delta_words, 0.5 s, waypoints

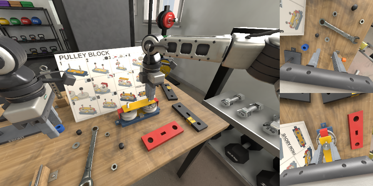R 43 273 362, 0 100 0, 43 0 -90, 24. L -251 257 185, 0 100 0, 42 0 -91, 38. Base. Head 0 36. Camera 380, 0 58 81, 100 0 0

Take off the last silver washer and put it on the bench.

R left 27 up 33 near 91 tipaway 0 close 24 L right 4 up 4 away 3 ccw 1 open 16 B500500500 E500500
